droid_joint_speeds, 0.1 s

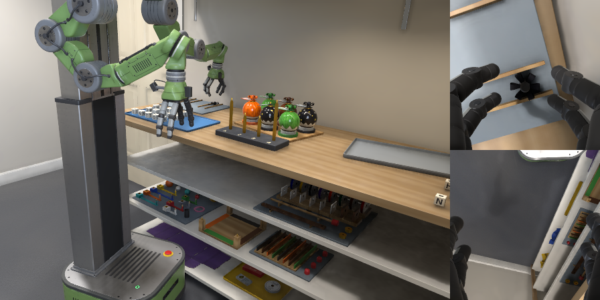R joints -6 -55 88 85 106 163 22, 349 -169 151, 0 0 -100, 0 100 0, 126, tips 18 -74 147, 18 74 147, -18 74 147, -18 -74 147. L joints 87 42 24 28 137 105 -67, 67 815 80, -16 12 -98, 59 81 0, 54, tips 18 35 146, 18 -35 147, -18 -36 147, -18 35 147. Torso joints 744. Base. Camera 897 -1182 478, -33 89 -33, 93 36 4

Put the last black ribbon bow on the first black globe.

[0.00, 0.00, 0.00, -0.01, 0.00, 0.00, 0.00, 0.00, 0.000, 0.000, 0.000, 0.000, 0.000, 0.000, 0.000, 0.000, 0.000, 0.000, 0.000, 0.000, -0.01, 0.09, -0.25, -0.03, 0.11, -0.26, 0.16, 0.57, 0.000, 0.000, 0.000, 0.000, 0.000, 0.000, 0.000, 0.000, 0.000, 0.000, 0.000, 0.000, 0.000, 0.000, 0.000, 0.00]
